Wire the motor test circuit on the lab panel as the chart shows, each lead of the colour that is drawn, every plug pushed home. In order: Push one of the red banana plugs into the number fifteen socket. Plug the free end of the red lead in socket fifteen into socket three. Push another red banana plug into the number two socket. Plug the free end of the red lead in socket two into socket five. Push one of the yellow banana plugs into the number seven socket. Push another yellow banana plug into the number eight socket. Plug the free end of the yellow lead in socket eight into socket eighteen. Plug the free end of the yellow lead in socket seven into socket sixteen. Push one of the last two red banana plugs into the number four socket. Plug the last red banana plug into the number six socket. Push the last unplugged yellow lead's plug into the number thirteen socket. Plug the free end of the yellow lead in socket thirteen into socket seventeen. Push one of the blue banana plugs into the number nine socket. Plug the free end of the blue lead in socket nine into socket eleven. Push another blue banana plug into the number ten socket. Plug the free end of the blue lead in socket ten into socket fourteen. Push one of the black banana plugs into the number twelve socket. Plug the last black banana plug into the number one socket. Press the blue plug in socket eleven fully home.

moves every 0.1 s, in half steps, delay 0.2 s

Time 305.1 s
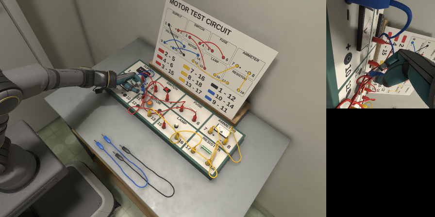C557 R486665377576554463552486585000t510530604i514548606m506538553e413591316

R500510498506500500500
R498510494514500499500
R498508492522500495500
R499510488526500496500
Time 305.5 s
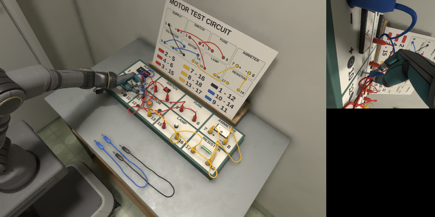C557 R486667377576555464551484584000t509530604i514548606m506538553e414592316

R499512488526500496500
R500512492520500497500
hold
hold
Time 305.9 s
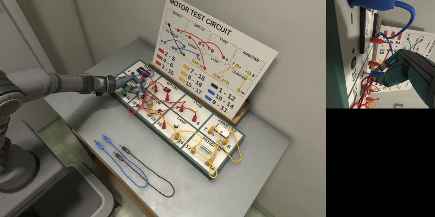C557 R486667376577556471551472581000t508531604i514548606m506538553e415592315

hold
hold
hold
R500502498t510529485i506471483
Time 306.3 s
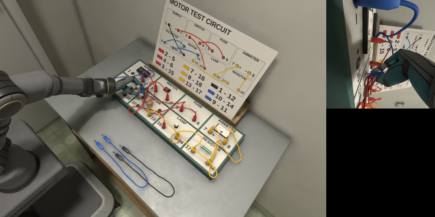C557 R486669376577557473551469580000t508532604i514546605m506538553e415592315

R500506498t511533481i507467478
R500512498
R502518498t511534480
R502522500
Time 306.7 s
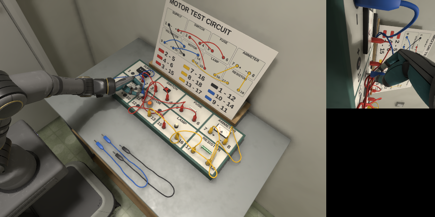C557 R486669376578557474551468580000t507532604i514546605m506538553e415592314

R502524498
R500526498
R502528498
hold
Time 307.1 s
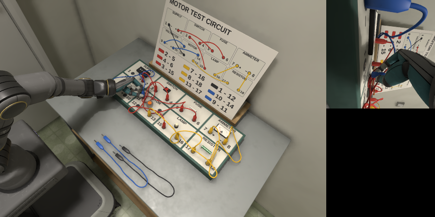C557 R486671376578557474550468580000t505533603i514547606m506538553e417593315

Rt514525488i506473485
R502508496t507509498i502490496
R502498496t502499501i500501500
Rt503498501
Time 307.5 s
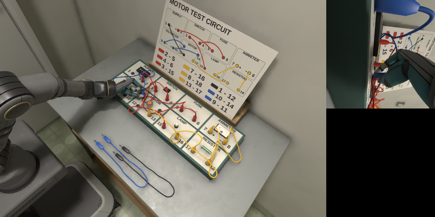C557 R485672376578557474550467580000t501534602i513548606m506538553e418594316

R504496498t503497500i500500499
Rt502498500i499501499
Rt503495500i499504499m500500501
Rt507490501i499509499m500500502
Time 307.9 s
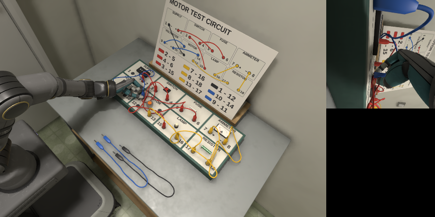C557 R486672376577557473551469580001t502531603i514550606m506538553e418594315

Rt509491502m500499504
Rt507495501i500504500m500499507
R498498502t504499501
R496494506502500498500i500499501m499500505
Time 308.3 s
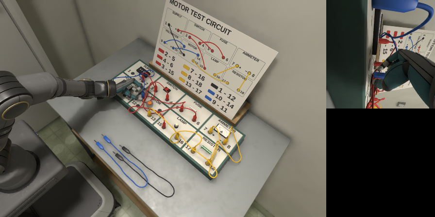C557 R486672376577557473551469580013t510522604i513558605m506538556e418594315

R491490512504500496500m499500502
R485484519508500494500t501500500
R485490519508500494500m500500501
R487500515
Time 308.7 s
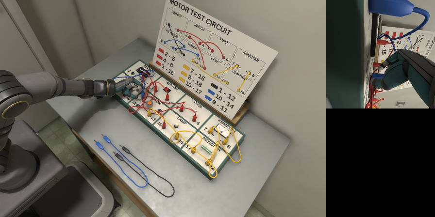C557 R485671376578557474551467580013t512522604i513558606m505537561e417594316

R494510506504500498500
R500512494
R505508486
R507500482
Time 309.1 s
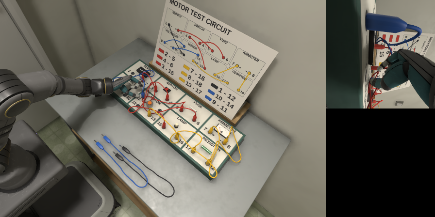C557 R483671379579556476550464579013t512522604i513557606m505537562e418594317

R509496485498500500500
R511492489496500502500
R510494493494500504500
R512502495492500506500
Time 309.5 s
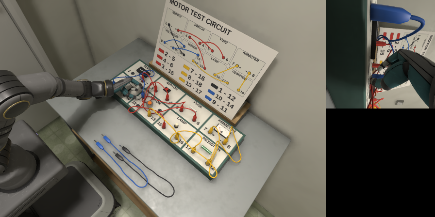C557 R484671376579556476550464579013t512522604i513557606m505537562e418594316

R510508497
R508508498496500504500
hold
hold
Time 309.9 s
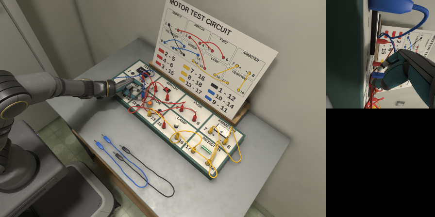C557 R486671376578557474551468580013t512522604i513557606m505537562e417593315

hold
R502492496479480511500
R502484496463464520500t501502501i500496500
R502482494463462520500t500504501i500494500
Rt500505500i500494500
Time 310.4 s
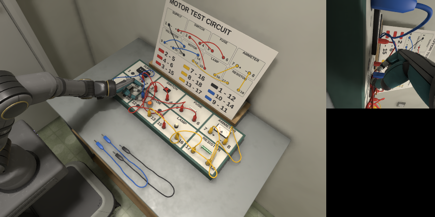C557 R486672376577558474550470581013t512522604i513557606m505537562e417593315

Rt500506500i501493500
Rt500506500i501494500
Rt500505500i500498500
Rt500502499i500496499
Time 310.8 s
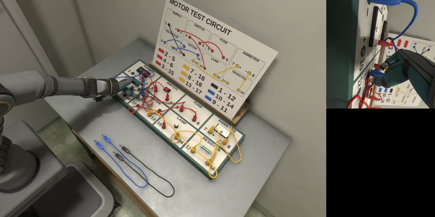C557 R486670375577560477538487592005t512526605i513552606m505537562e411589312

Rt502514494i503483493m500500499
Rt503527487i506471485m500500497
Rt505535480i508464477
Rm500500497
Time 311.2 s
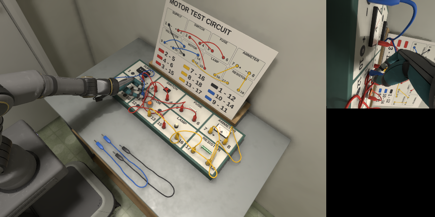C557 R486670375577560477537488592002t513529605i513550606m505537562e411589312

Rm500500497
hold
Rm500500497
hold
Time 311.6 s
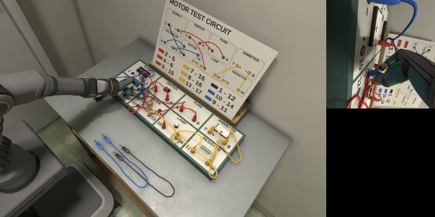C557 R486670375577560477537488592000t512531604i513548606m505537558e411589312

hold
R500494500m500500498
R500490500
R500484500
R500478500t505533481m500500498
R500472500
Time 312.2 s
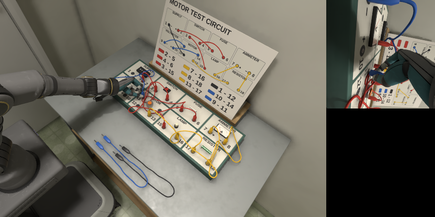C557 R486669375576560477537488592000t513531604i513548606m505537555e411589312

R500466500
R500460500
R502452500
R502446500
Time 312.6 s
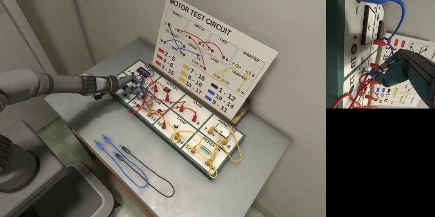C557 R486666375577560477537488592000t512531604i513548606m505537553e408588311

R502444500
R500456500
hold
hold
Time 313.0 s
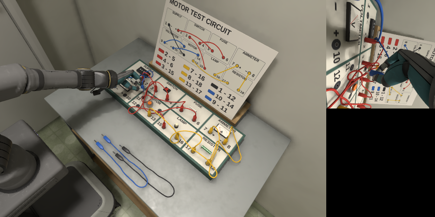C557 R486658375577560477537488592000t512531604i513548606m505537553e403585310

hold
hold
hold
R493500518t505529485i506470482
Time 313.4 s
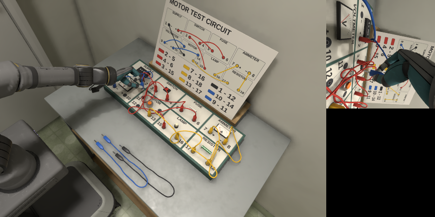C557 R486655375577560477537488592000t512531604i513548606m505537553e401585310

R484500539t505525488i506473485
R470500570t504523490i505475488
R460504594t503521491i504477489
R458520596t503520492i504478490
R463540580t503519492i504479490e556532539
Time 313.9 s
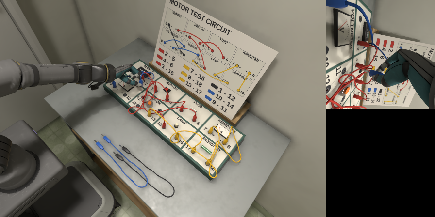C557 R484655379577560477538488592000t513530604i513548606m505537553e402585311

R482556539t503518493
R500558498i503480491
R516546463500500500500t502518493
R525530443t502518493i503481492
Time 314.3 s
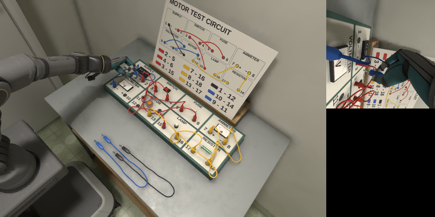C557 R478659392576560477538488592000t513530604i514548606m505537553e409589317

R530516434
R532506430
R530502432i503481492
R528498438
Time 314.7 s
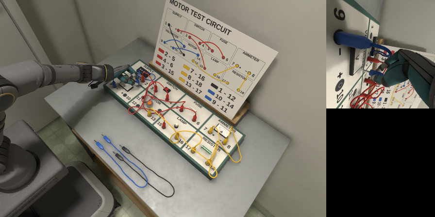C557 R481665386577560477538488592001t513530604i514548606m505537553e411590316

R521498455t502517494
hold
hold
hold
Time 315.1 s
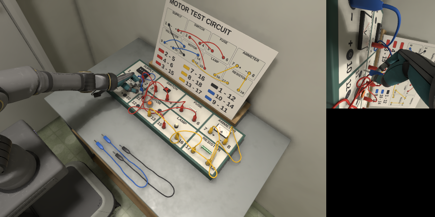C557 R485665376576560477538488592001t513530604i513548606m505537553e409588312

hold
hold
R502500502496500502500t503521491i504480490
R502500502492500504500i504479490
R502502502t502522491
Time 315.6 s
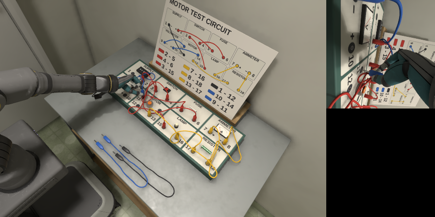C557 R486665375576560477538488592001t513529605i513548606m505537553e408588311

R502506502496500504500
R502510502t502521491
R502514502
R502514500498500502500
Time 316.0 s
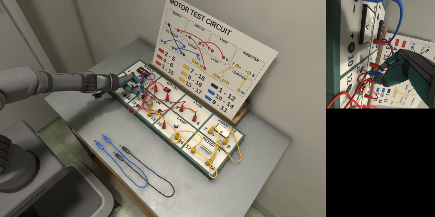C557 R486666375576560475538492592001t513529604i514548605m505537553e408588312

R500516500
hold
hold
hold
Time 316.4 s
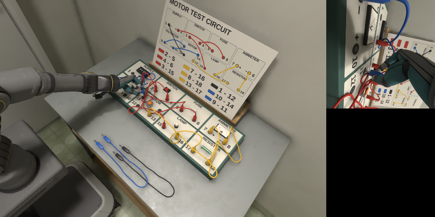C557 R486668375575561474538492592000t513530604i514548605m505537553e410588312

hold
hold
hold
R502504500t505530485i506470483
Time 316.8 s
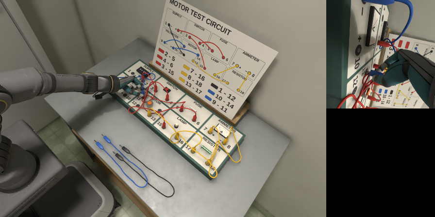C557 R486668375575561474538493592000t512530604i514548606m505537553e410589312

R502506500t506534481i507467479
R502510500i508466478
R502516500
R502520500
R500524500
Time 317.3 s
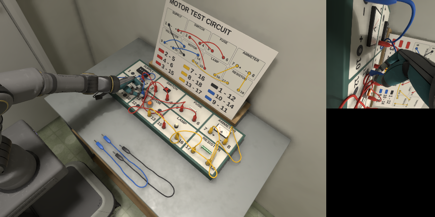C557 R486669376575561474538493592000t512530604i513548605m505537553e411589312

R500526500
R500528498
R502524498
R502518498t508526487i506473485
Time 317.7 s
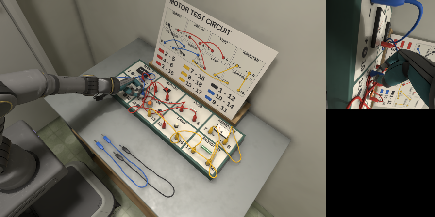C557 R486671376575560474538492592000t510531604i513548605m505537553e412590313

R504508498t505509497i502490496
R504498498t503499500i500501500
R504496498t503498500i500501500
Rt503498500i500501500
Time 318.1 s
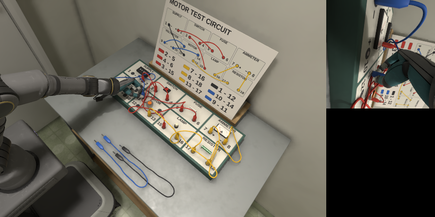C557 R486672376575560474538492592000t507530603i513549606m505537553e413590313

Rt501498500i499502500
Rt501495500i499505499m500500501
Rt502493500i499508499m500498503
Rt502495501i500506500m500499506
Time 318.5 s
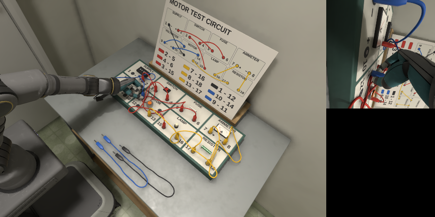C557 R486671375575561474538493592005t510527604i513551606m505537553e413590313

R500500500i500503501m500500504
R494502504496500494500t501500501m500500503
R488504507491500487500t501500500i500499500m500500502
R485508511487500481500m500500502
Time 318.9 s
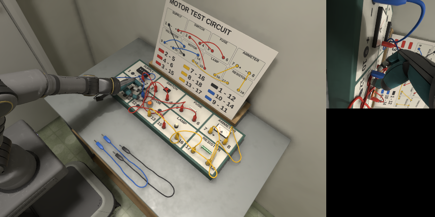C557 R486671375575561474538493592013t512521604i513558606m505536558e412590313

R485512511485500477500m500500502
R491514510489500479500m500500502
R498512506493500484500m500500502
R506508502m500500502
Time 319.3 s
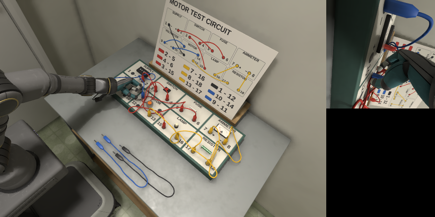C557 R484672377580552470537495593012t512522604i513557606m505536560e414591315

R510504497
R514502495500498498500m500501501
R516500493500492500500
R517500491500480498500
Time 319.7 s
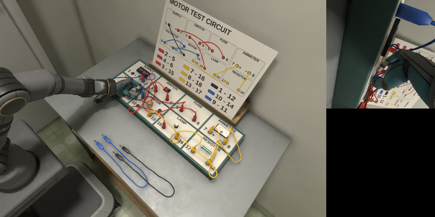C557 R485673377583547469537495593012t512521604i513557606m505536562e416593317

R517500489498470496500t502501501
R513502491498468496500
R508502492500476500500t501501500
R502498496502496508500
